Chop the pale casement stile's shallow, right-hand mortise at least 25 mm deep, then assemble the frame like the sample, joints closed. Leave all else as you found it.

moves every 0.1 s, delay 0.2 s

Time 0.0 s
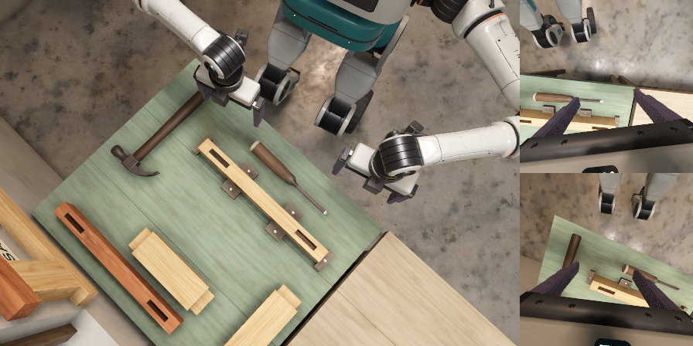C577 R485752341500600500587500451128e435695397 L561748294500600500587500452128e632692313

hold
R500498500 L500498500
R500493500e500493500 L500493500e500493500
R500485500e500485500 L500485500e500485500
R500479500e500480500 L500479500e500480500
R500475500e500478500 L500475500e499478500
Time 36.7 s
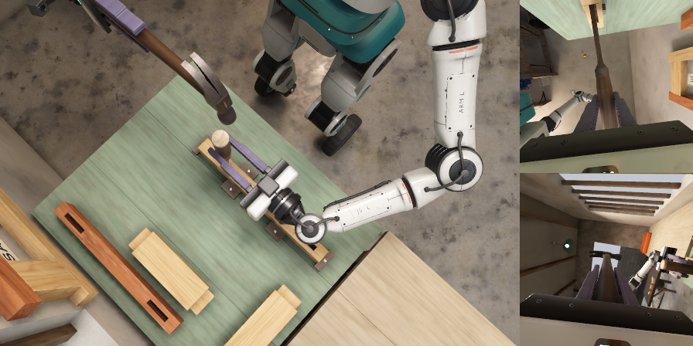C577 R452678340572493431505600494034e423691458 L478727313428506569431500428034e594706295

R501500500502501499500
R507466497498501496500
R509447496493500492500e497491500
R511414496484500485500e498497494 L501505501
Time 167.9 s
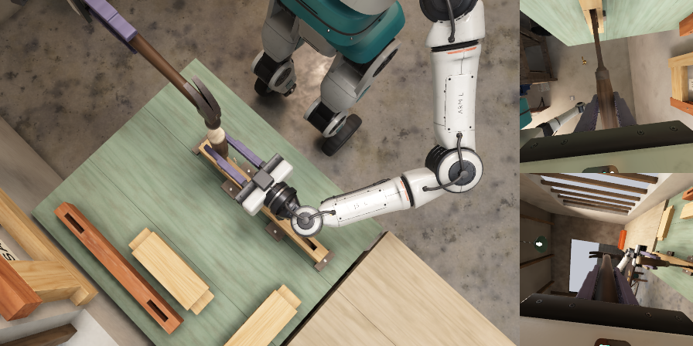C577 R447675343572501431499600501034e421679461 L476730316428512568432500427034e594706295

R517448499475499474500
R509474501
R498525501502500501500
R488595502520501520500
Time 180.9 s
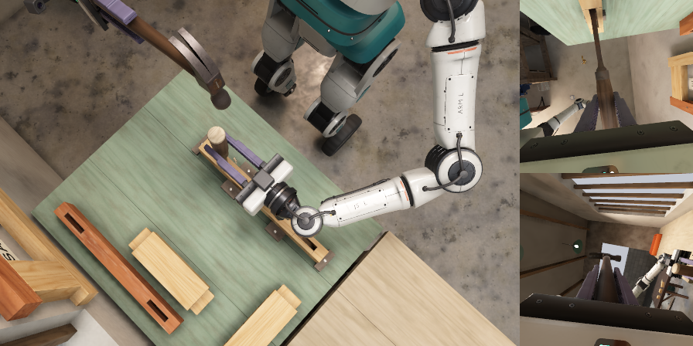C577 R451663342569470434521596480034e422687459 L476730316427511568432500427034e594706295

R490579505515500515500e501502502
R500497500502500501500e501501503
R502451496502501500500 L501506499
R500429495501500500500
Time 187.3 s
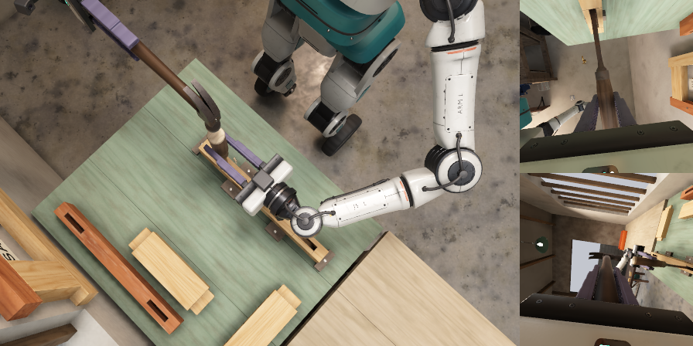C577 R447677342572499431500600500034e421682460 L476730316427511568432500427034e594706295

Re500503499
Re500504499
Re501505500
hold
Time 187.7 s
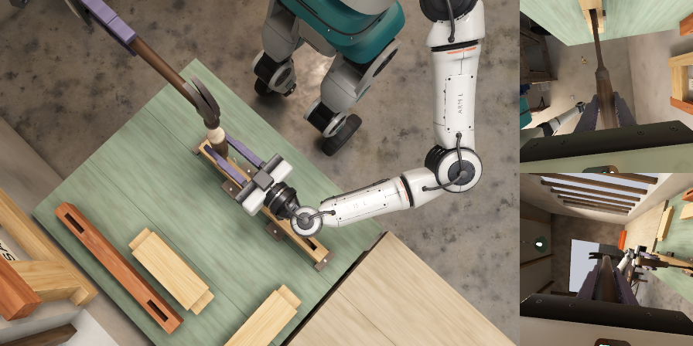C577 R447675342572501431499600500034e421679460 L476730316427512568432500427034e594706295

R500497500
R502492499495499494500
R508464495484498483500
R512444493475497474500
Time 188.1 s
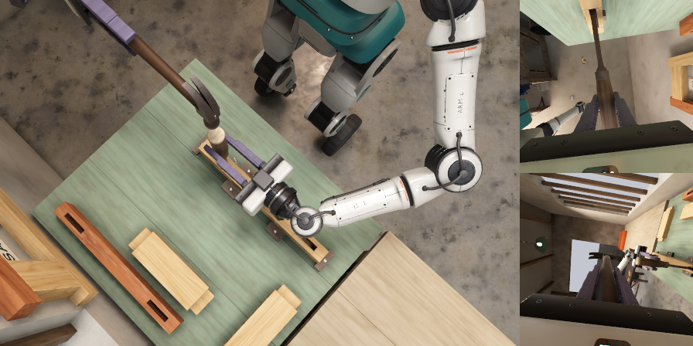C577 R447674342572498431501600499034e421680460 L476730316427512568432500427034e594706295

R506471497
R499524501502500501500 L501505500
R492596505520503520500
R487636510528504529500
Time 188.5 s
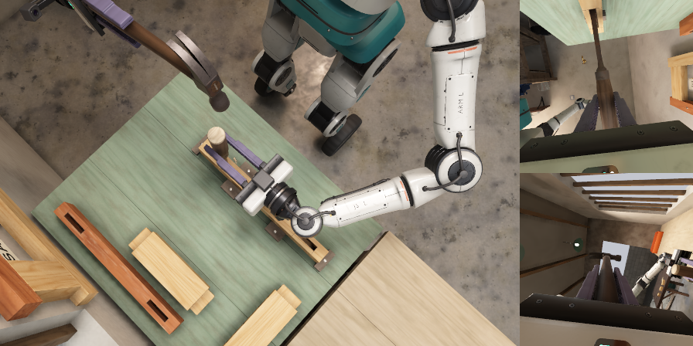C577 R450664340571470436522595480034e422689455 L476730315427511568432500427034e594706295

R492578508515502514500 L500506500
R500500501500499498500
R505465495496498495500
R506446494493498492500
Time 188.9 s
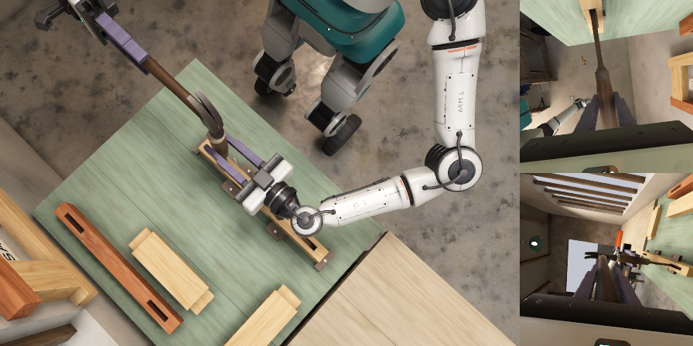C577 R447697343572499430501600499037e423689461 L476730316427512568432499427034e594706295

R508414494484498484500e496492490
R507407494480498480500e497498485 L501505501
R502450497489499489500e499502491
R497517501503500502500e501502504 L501505500
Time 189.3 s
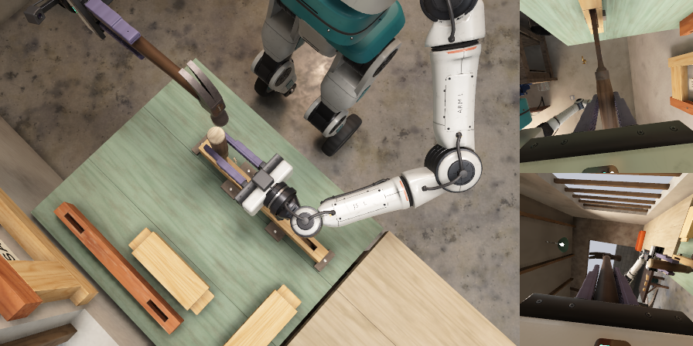C577 R450669341571475435518597483034e422687458 L476730316427512568432500427034e594706295

R491597506519503519500e502498516
R487637510527504528500e502496516
R492578508515502515500e501500506
R500498500501499499500
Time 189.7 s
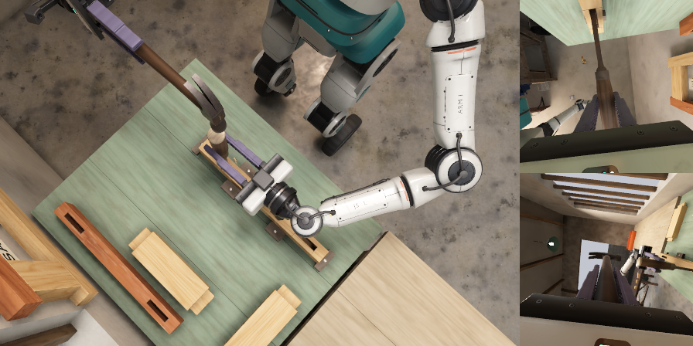C577 R448690342572499431501600500034e422686459 L476730316427512568432500427034e594706295

R502452495500499499500
R500429495500499500500
R500441499498500499500
hold
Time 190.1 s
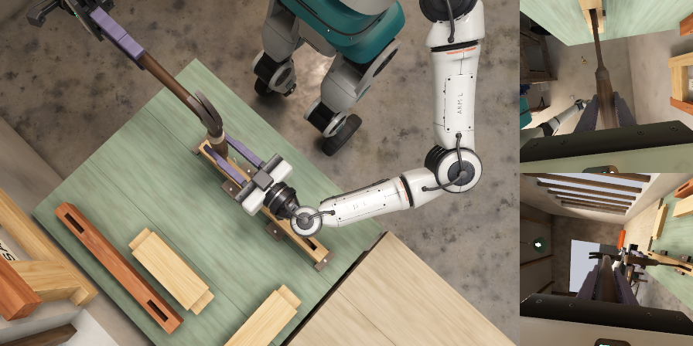C577 R447685342572499431501600500034e422686460 L476730316428512568432500427034e594706295

R499495500
hold
R502491499494499494500
R509464495483498483500
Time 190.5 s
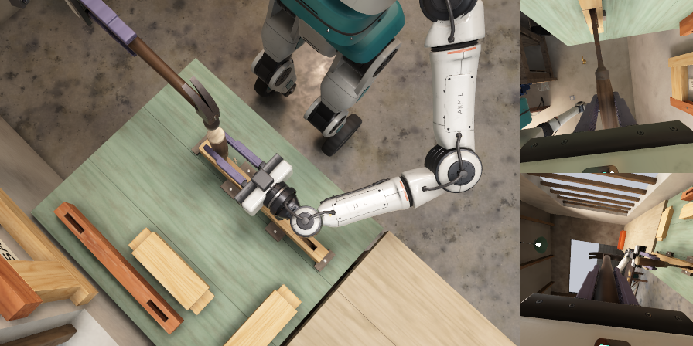C577 R447675342572501431499600501034e421680460 L476730316427512568432500427034e594706295

R513443493475497474500
R507471497
R499524501502500502500
R491595506520503521500
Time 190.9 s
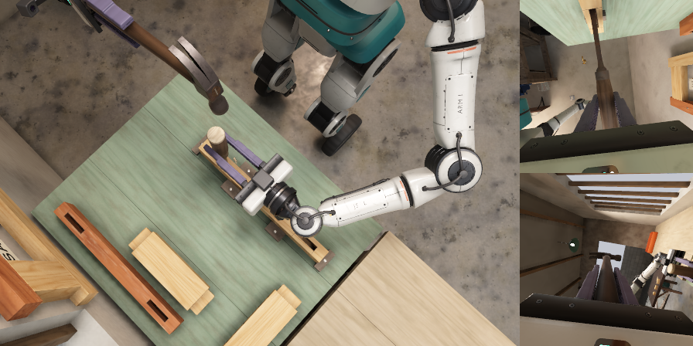C577 R451661340570468437523595478034e422687456 L476730316427511568432500427034e594706295

R487636511528504528500e500489516
R492579508515502513500e500495507
R501501500500499498500e500501499
R505465495497498496500e499497498
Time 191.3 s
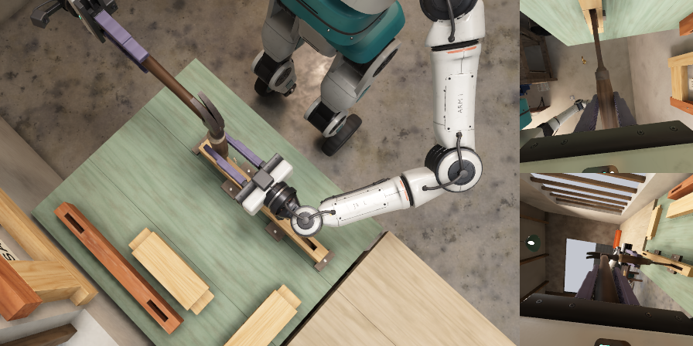C577 R447697344572500430499600500039e422687461 L476730316427512568432499427034e594706295

R507445494493498492500e498495496 L501506499
R508414493485498486500e498499490
R508407494481498481500 L501505500
R503450497489499488500
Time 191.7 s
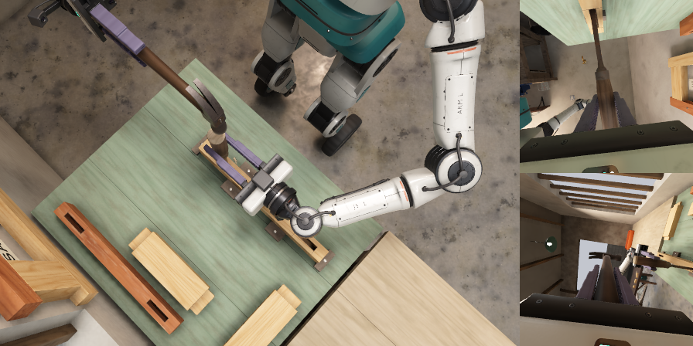C577 R449680341572487432510599491034e422687459 L476730316427512568432500427034e594706295

R497518502503500502500
R490597506520502520500
R486637510527504528500
R492579507514502514500
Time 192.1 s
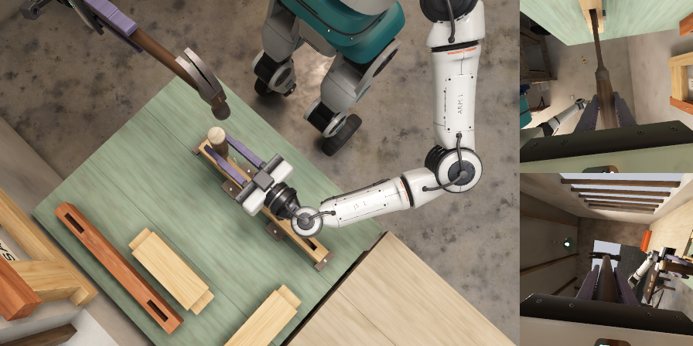C577 R450672341573483434512599488034e422687457 L476730316427511568432500427034e594706295

R500501501501500500500e499495501
R502452495501499499500e495477499
R500430495501499500500e495473499 L501505499
R500442498498500500500e497483499
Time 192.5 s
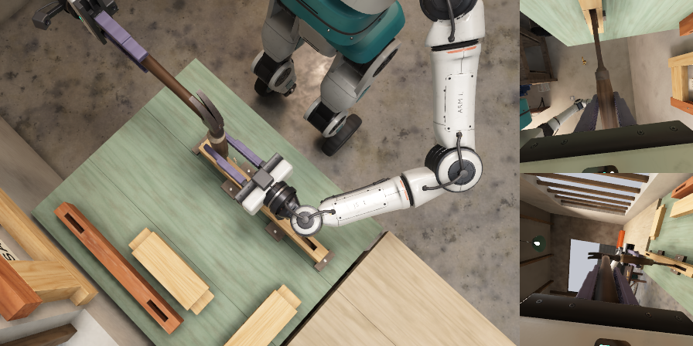C577 R447693343572499431501600500034e422688461 L476730316428512568432500427034e594706295

R500478500e499495500
Re500502499
hold
hold
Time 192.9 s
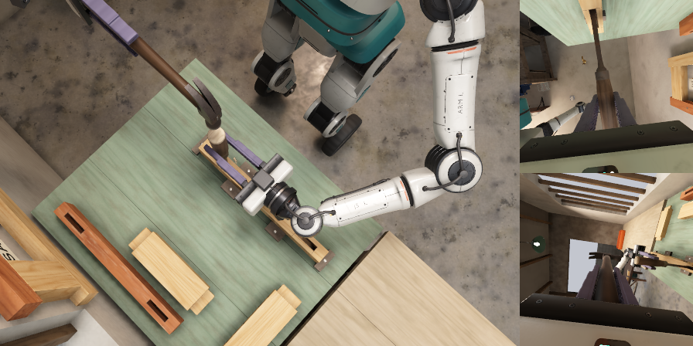C577 R447676342572503431498600502034e421680460 L476730316427512568432500427034e594706295

R508464495483498482500
R512440492472497471500
R506469496
R498526501502500501500
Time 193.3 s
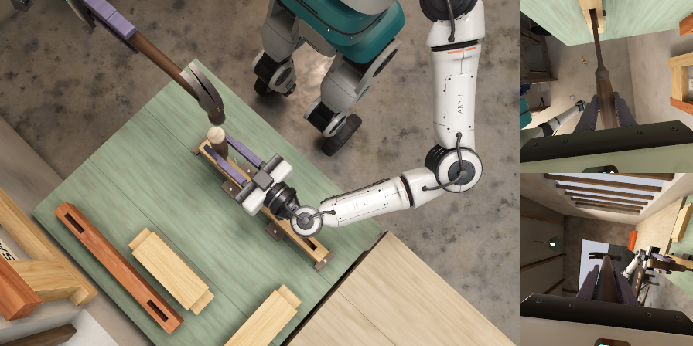C577 R450665341572480434514598486034e421683459 L476730316428512568432500427034e594706295

R492595506520502520500
R488635511528504528500e500489517
R492578508515502514500e500494508
R500501501500500498500 L501504500
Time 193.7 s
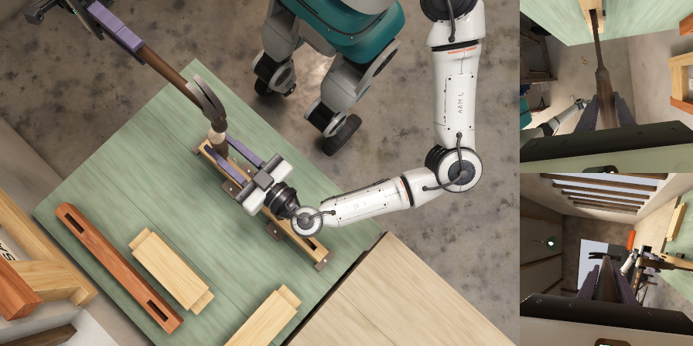C577 R448690342572500431500600500034e422687458 L476730316427512568432500427034e594706295

R504466495497499495500 L501505499
R506446494493498492500
R508413493485497486500
R508406494481498481500
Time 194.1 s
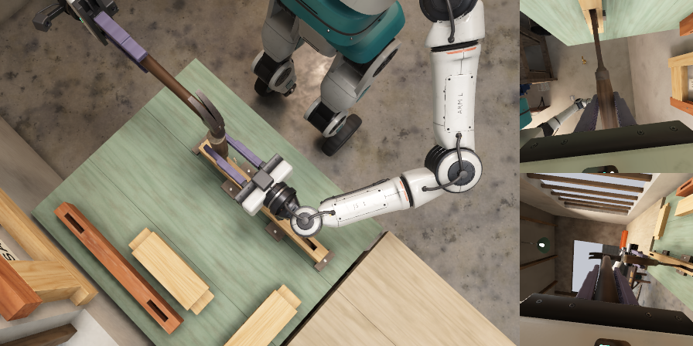C577 R448685342572490432507600494034e422687459 L476730315428511568432500427034e594706295

R503449498489499489500
R498518502502500502500
R490598505519503520500
R486637510528504528500
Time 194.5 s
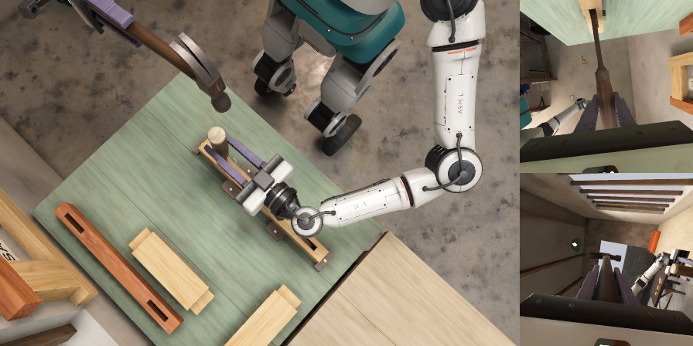C577 R451663340572473436520596481034e422688456 L476730315427511568432500427034e594706295

R492578508515502514500e501497509
R500498501500500499500
R501450496500499499500 L500501500
R500428496500499500500 L500502499
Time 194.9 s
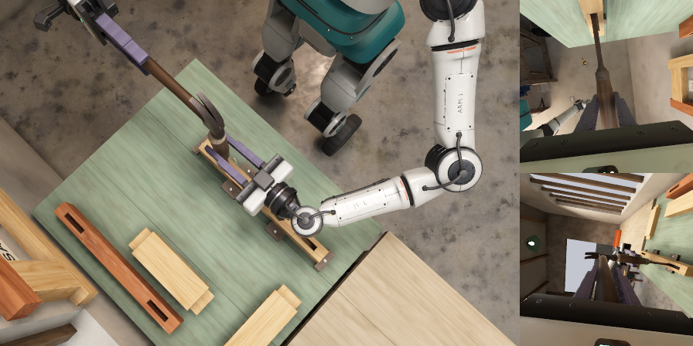C577 R447697343572501431499600500036e423688460 L476731316428513568432500427034e594706295

R501441498498500499500 L501503500
R501479500
L499504501
L500505501
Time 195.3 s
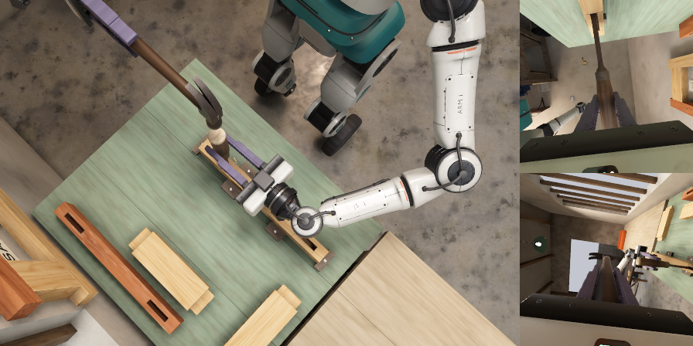C577 R447676342572502431498600502034e421681460 L476731315428512568432500427034e594706295

R500496500496500496500 L500500500
L500501500
L499502501
R501497500497499497500 L498503503500500501500
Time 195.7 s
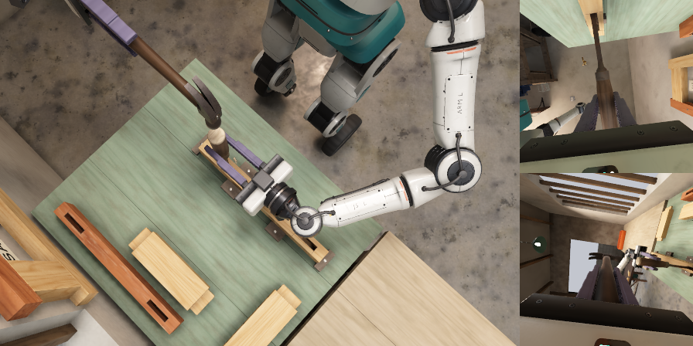C577 R447675342572501431499600501034e421681460 L476731315428512568432500427034e594706295

L497503504501500502500
R500498499497500496500 L497503503
hold
hold
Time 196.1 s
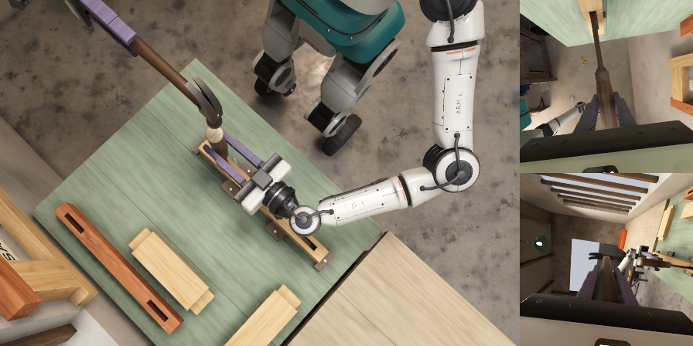C577 R447675341573500431500600500034e421681459 L475731316427511568432500427035e593707295

hold
R500498500 L500498501
L500494501
L501491500501500502500
L502491499502500503500
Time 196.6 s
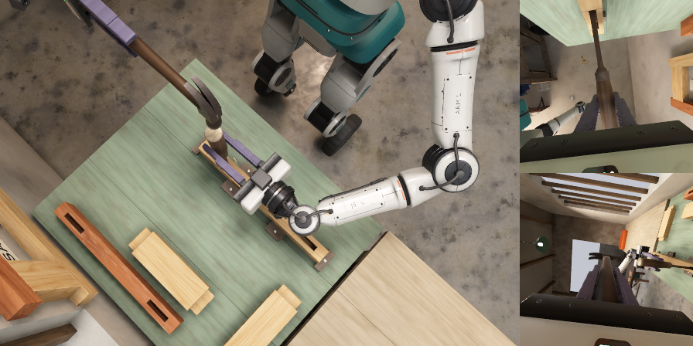C577 R447675342572500431500600500034e421681459 L475731317427511568432500427034e593707295

L502498499502500502500
L500503499
L500503501
hold
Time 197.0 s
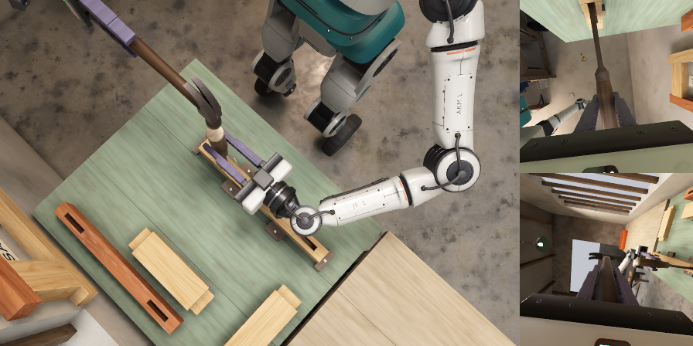C577 R447675342572500431500600500034e421681460 L475729316427508568432500427034e593708296

hold
hold
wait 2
L501501500
L501503499
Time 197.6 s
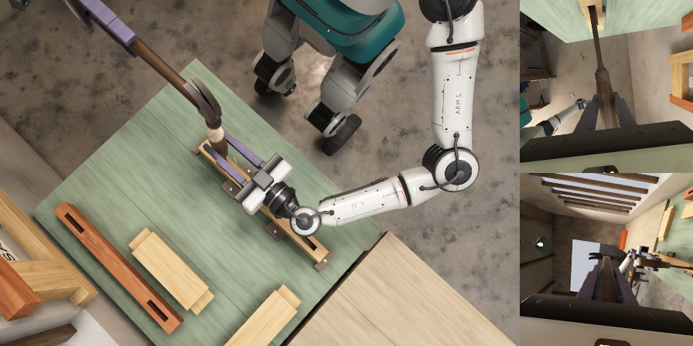C577 R447676342572500431500600500034e421681460 L475730316427508568432499427034e593708296

L500505500
L500504500
L500505500
L500505500500500500500
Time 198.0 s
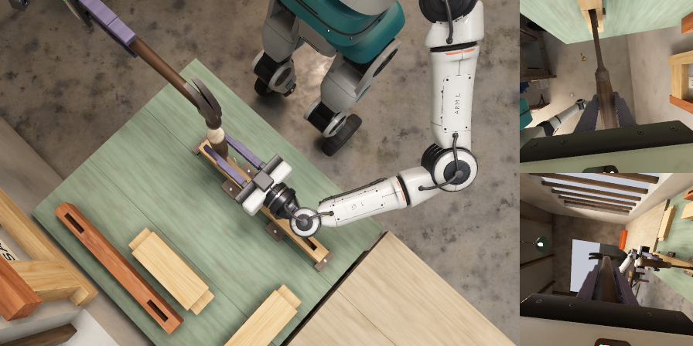C577 R447675342572500431500600500034e421681459 L476731316427507568432499427034e593708296

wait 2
L500502500500500500500
L500503501
L500503502501500501500
L499503503
L499503502501500501500
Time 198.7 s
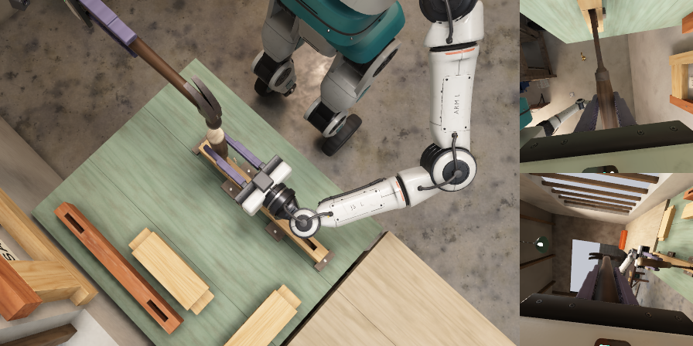C577 R447676342572500431500600500034e421681460 L475731316427507568431500427034e593708296

hold
hold
L500499501
L500495501
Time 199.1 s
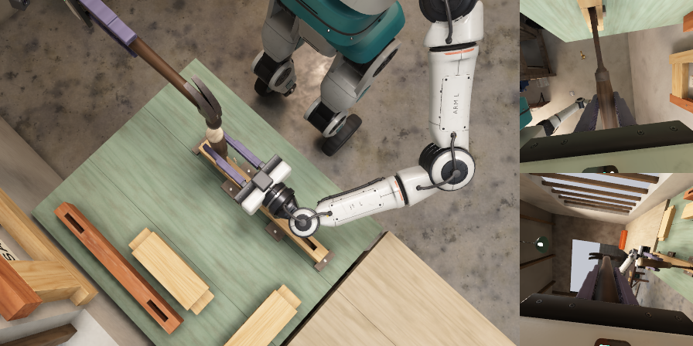C577 R447675342572500431500600500034e421681459 L475731316427505568431500427034e592709296

L501491500501500501500
L502491499502500502500
L502498499
L501503499501500501500
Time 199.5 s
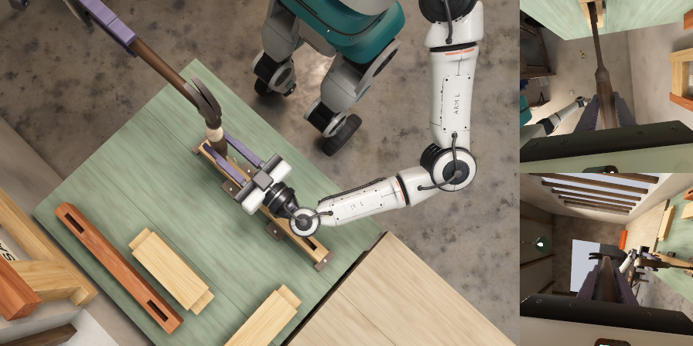C577 R447676342572500431500600500034e421681459 L475729316427504568432500427034e593709296

L500503500
hold
hold
hold
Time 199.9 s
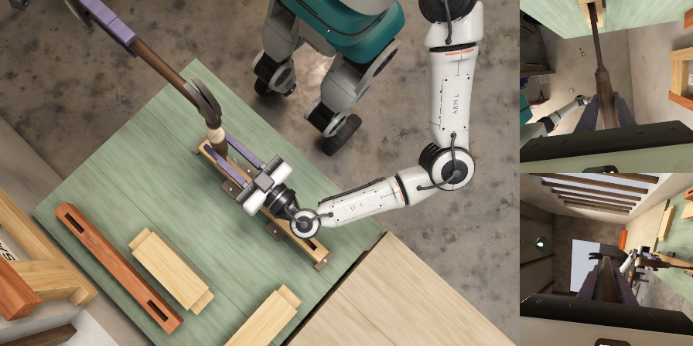C577 R447675342572500431500600500034e421681459 L476730316427502568432500427034e593710297

L500501500
L501503500
L501504500
L500503500
L500504501
L500505501
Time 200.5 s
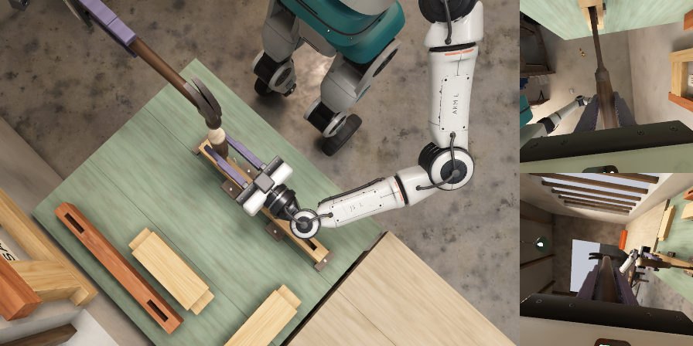C577 R447675342572500431500600500034e421681459 L476731316427502568432500427034e592710297

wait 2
L500499500
L500498500
L500494500
L500491502
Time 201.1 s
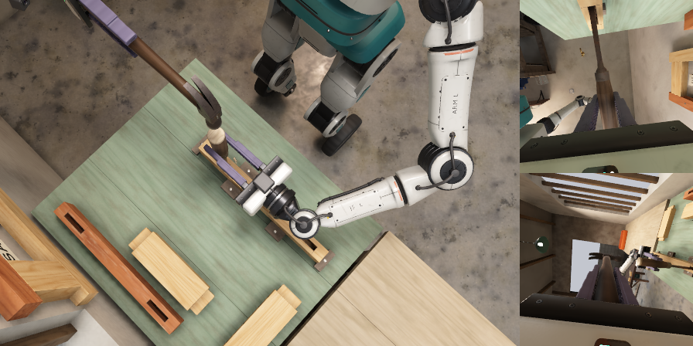C577 R447676342572500431500600500034e421681460 L476731316427502568432500427034e592710297

L498493503
L496497504500500501500
hold
hold
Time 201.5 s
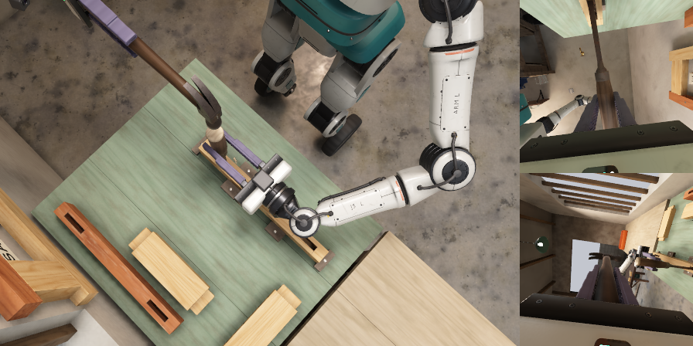C577 R447675342572500431500600500034e421681459 L475728317427502568432500427034e593709297

hold
L499500501
L499502502
L499503502
L500504502
